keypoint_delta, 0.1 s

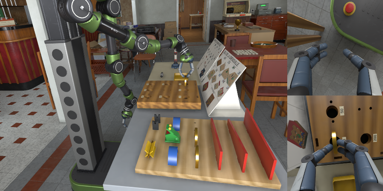R 255 435 1274, -11 94 -33, -98 -6 18, 10, tips 0 -14 145, 12 13 147, -12 13 147. L -168 904 1412, 20 97 -15, -97 17 -18, 40, tips 0 29 146, 12 -28 147, -12 -28 147. Base. Camera 1284, -3 40 91, 100 7 0

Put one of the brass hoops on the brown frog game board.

R500500500511500498488499502t500495500i500505500m500506500 L500500500496501499504499501t500500500i500500500m500500500 B500500500
